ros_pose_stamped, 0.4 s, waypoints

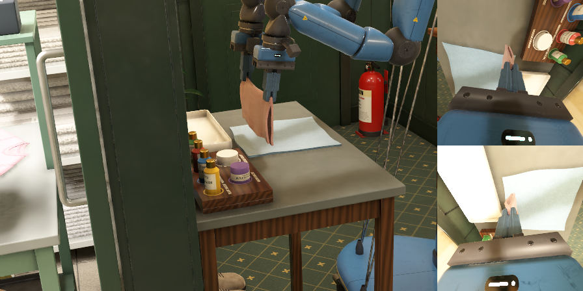R 522 -12 168, 16 3 -99, -98 -12 -17, 4. L 495 203 169, 17 3 -99, 98 12 17, 5. Base. Camera 764 1791 649, -8 -93 -35, -99 11 -7
right_pose: {position: {x: 0.5225, y: -0.0118, z: 0.1685}, orientation: {x: -0.747, y: 0.660, z: -0.053, w: 0.064}}
right_gripper: {position: 0.0043}
left_pose: {position: {x: 0.4954, y: 0.2031, z: 0.1689}, orientation: {x: 0.660, y: 0.747, z: 0.066, w: 0.054}}
left_gripper: {position: 0.0046}
base: {forward: 0.0000, left: 0.0000, turn_left: 0.000}

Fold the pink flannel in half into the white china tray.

right_pose: {position: {x: 0.5609, y: -0.0970, z: 0.1725}, orientation: {x: -0.746, y: 0.658, z: -0.068, w: 0.076}}
right_gripper: {position: 0.0000}
left_pose: {position: {x: 0.5342, y: 0.1182, z: 0.1727}, orientation: {x: 0.658, y: 0.746, z: 0.074, w: 0.067}}
left_gripper: {position: 0.0042}
base: {forward: 0.0000, left: -0.0005, turn_left: 0.000}
